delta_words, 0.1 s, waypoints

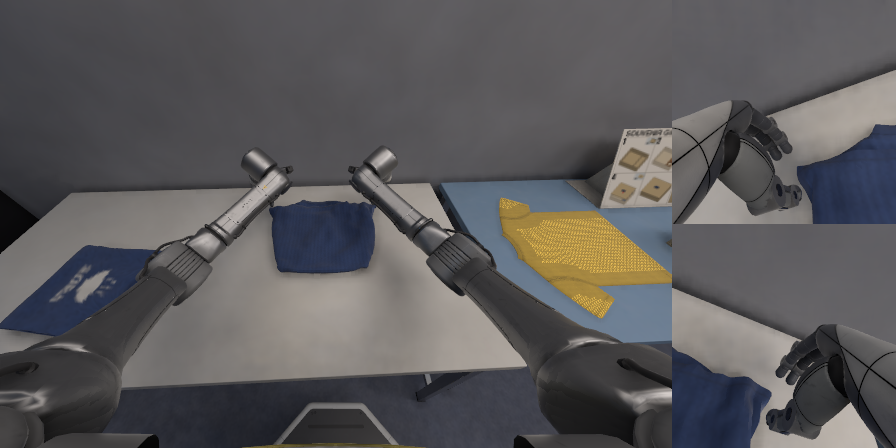R 145 569 687, -1 100 -3, 31 3 95, 40, tips 14 22 134, 25 79 135, 6 79 136, -11 79 131. L -248 567 673, 2 100 -3, 44 -3 -90, 40, tips 14 -23 134, 25 -79 135, 7 -79 135, -12 -79 132. Base. Head 0 46. Camera 646, 0 72 69, 100 0 0

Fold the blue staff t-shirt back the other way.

R down 20 away 10 close 1t500499500i500500501m500500499r500500500 L down 20 away 10 tipaway 0 open 1t500500500i500499500r500500500 B501500500 E504500
